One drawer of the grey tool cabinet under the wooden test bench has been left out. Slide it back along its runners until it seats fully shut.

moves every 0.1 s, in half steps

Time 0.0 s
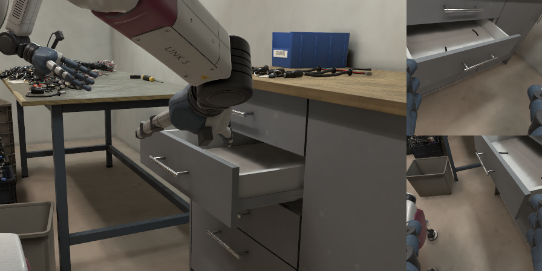C512 R493541442477550583596501526126t500425645i523574647m500574647r477574647e463478336 L410532580587542475481482403126t500576645i523426647m500426647r477426647e391437573

hold
L503508494503502500500
L507520484510504499500
L513536473518506499500
L518548462524510501500
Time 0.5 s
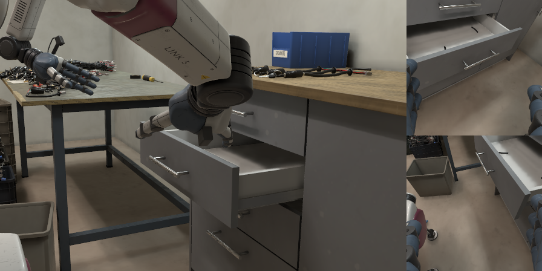C512 R493541442477550583596501526126t500425645i523574647m500574647r477574647e463478336 L411536577587543476479489403126t500576645i523426647m500426647r477426647e393440574

L524556453528512503500
L531562449534512503500
L535566448535514504500
L538566448535514507500
L541564448534512508500
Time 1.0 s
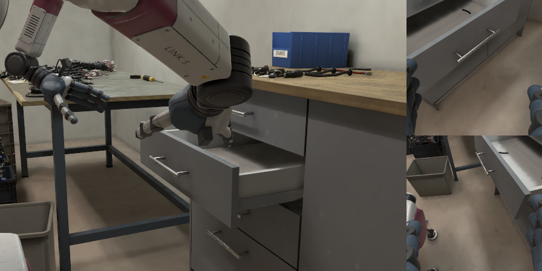C512 R493541442477550583596501526126t500425645i523574647m500574647r477574647e463478336 L421554562582553481466519408126t500576645i523426647m500426647r477426647e402449573

L545562449534512508500
L549558450534514511500
L555556453534514514500e578526433
L559552455533514515500e578524416
L561550459531514517500
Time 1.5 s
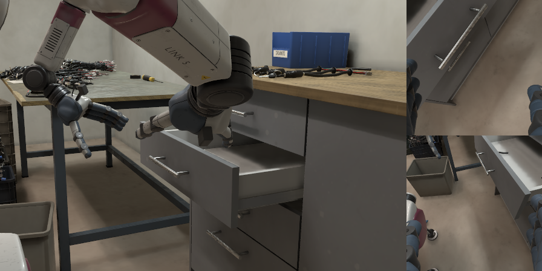C512 R493541442477550583596501526126t500425645i523574647m500574647r477574647e463478336 L433568551575565488454539420126t500576645i523426647m500426647r477426647e421457559

L565546463531514517500
L568544466530514518500
L568540469527514521500
L565534474526514523500e527488419
L559528480521512521500e511486452
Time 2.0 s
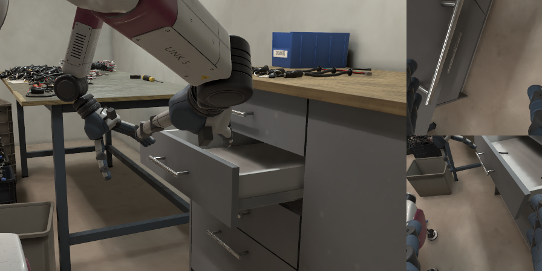C512 R493541442477550583596501526126t500425645i523574647m500574647r477574647e463478336 L452581542559580499435547441126t500576645i523426647m500426647r477426647e433457534

L552522487516510518500e503488475
L541514490511508514500e500492483
L528510494509506508500e501496490
L517506497506504506500e501500496
Le500498500
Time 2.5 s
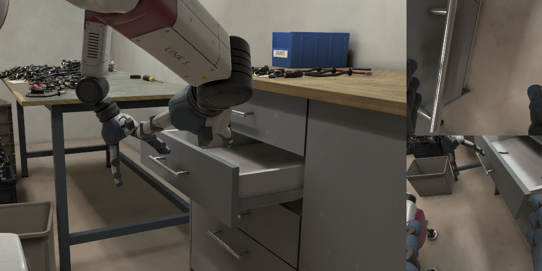C512 R493541442477550583596501526126t500425645i523574647m500574647r477574647e463478336 L460584540551586503427545449126t500576645i523426647m500426647r477426647e434455530

hold
hold
hold
L500502500
hold
L500502500
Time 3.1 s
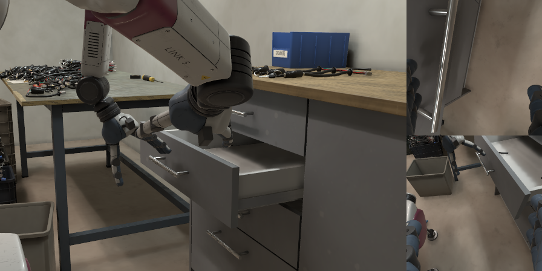C512 R493541442477550583596501526126t500425645i523574647m500574647r477574647e463478336 L460584540551586503427545449126t500576645i523426647m500426647r477426647e434455530

hold
L500502500
hold
hold
L509500506
L517500508e494500517
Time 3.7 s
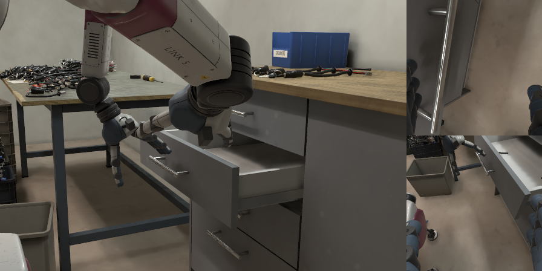C512 R493541442477550583596501526126t500425645i523574647m500574647r477574647e463478336 L460585540551586503427545449126t500576645i523426647m500426647r477426647e434455531

L521502510e493500524
L521502510500500497500e494502523
L525502514e497504517
L535500518503500497500e497506514
L558500530504500496500e499510513
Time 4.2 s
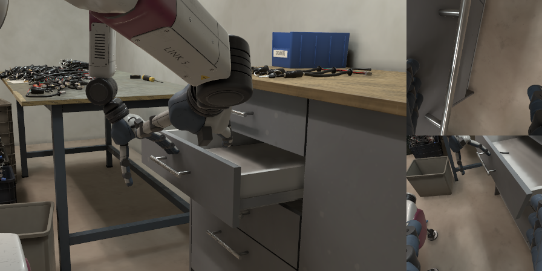C512 R492541442477550583596501526126t500425645i523574647m500574647r477574647e463478336 L467585544553585504428547449126t500576645i523428647m500428647r477428647e433456535

L575504538503498494500i500497499e500516517
L585504542503498494500m500496499r500496499e500522520
L588504545503498494500i500495498m500496498e499526524
L588502545503498494500m500496498r500496498e499530524
L584502544503498494500i500495498e499532524
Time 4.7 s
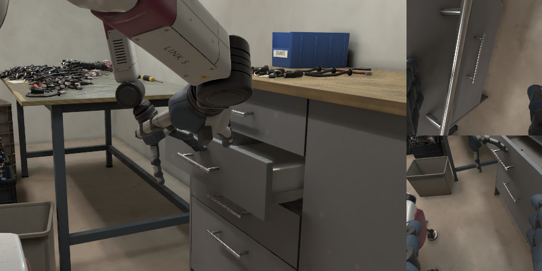C512 R493541442477550584596501526126t500425645i523574647m500574647r477574647e463478336 L487586554556582507431552450126t500576645i523428647m500428647r477428648e433462541

L572502538503498494500m500495498e499532521
L561502532503498494500i500495498r500496498e500530517
L548500525i500495498e500526514
L540500520501500496500i500495498r500497499
L533500515
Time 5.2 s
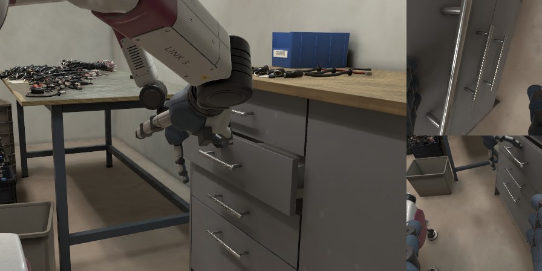C512 R493541442477550583596501526126t500425645i523574647m500574647r477574647e463478336 L502587562559580509433555450126t500576645i523426647m500426646r477426646e432469545

L525500514500498497500
L521500510
L517500508m500497499
L514500506501500499500i500496498r500499500
L510502504i500499500m500501501r500502501
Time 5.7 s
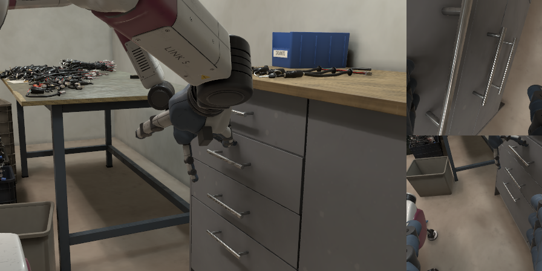C512 R493541442477550583596501526126t500425645i523574647m500574647r477574647e463478336 L507587564560579509434556450126t500576645i523423646m500423645r477424646e432473547

L506502503i500502501m500503501
Li500503501
Li500503501
hold
hold
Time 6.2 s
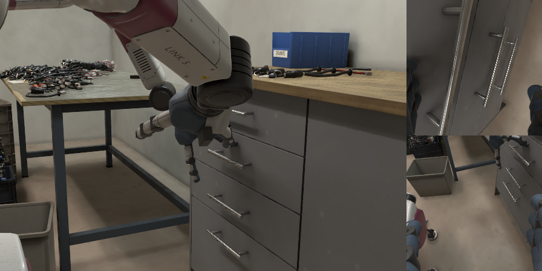C512 R493541442477550583596501526126t500425645i523574647m500574647r477574647e463478336 L508587565561579510434557450126t500576645i523426647m500426646r477425646e432474547

hold
hold
L501498499
hold
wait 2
L484498493
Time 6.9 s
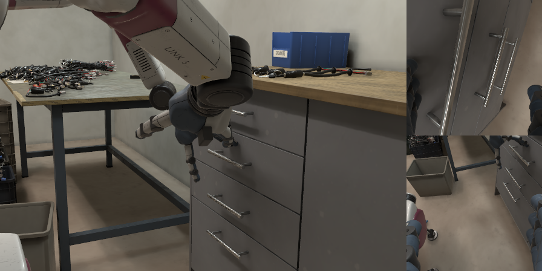C512 R493541442477550583596501526126t500425645i523574647m500574647r477574647e463478336 L508586565561579510434556450126t500576645i523426647m500426646r477426647e432473547

L467496485499500501500
L448492476497502503500
L433488473497502503500
L419482473499502504500
L411478476497502506500
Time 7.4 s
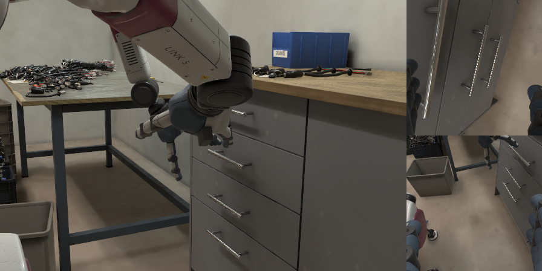C512 R493541442476550583596501526126t500425645i523574647m500574647r477574647e463478336 L496584560560580508433555450126t500576645i523426647m500426646r477426647e432463544

L417476482497500506500
L428478490497500506500e487458496
L443480495499502504500
L458484497
L477492500
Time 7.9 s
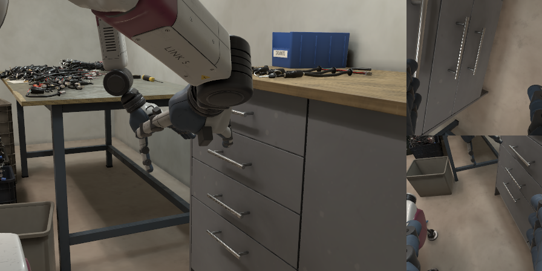C512 R493541442476550584596501526126t500425645i523574647m500574647r477574647e463478336 L476578556557582506431552450126t500576645i523426647m500426646r477426647e429453543

L494498500499500501500
hold
hold
hold
hold
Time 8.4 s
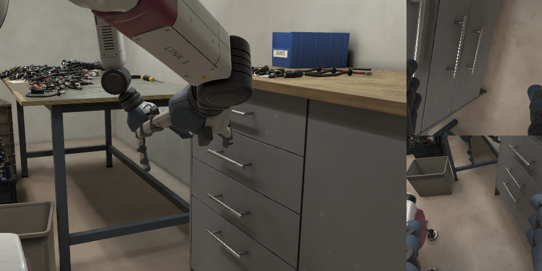C512 R493541442477550583596501526126t500425645i523574647m500574647r477574647e463478336 L475578556556583506430551449126t500576645i523426647m500426646r477426647e428452543

hold
hold
hold
hold
hold
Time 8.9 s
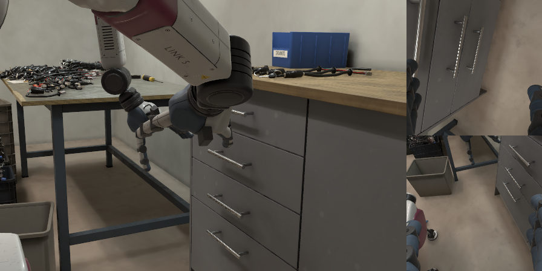C512 R493541442477550583596501526126t500425645i523574647m500574647r477574647e463478336 L475578556556583506430551449126t500576645i523426647m500426646r477426647e428452544

done
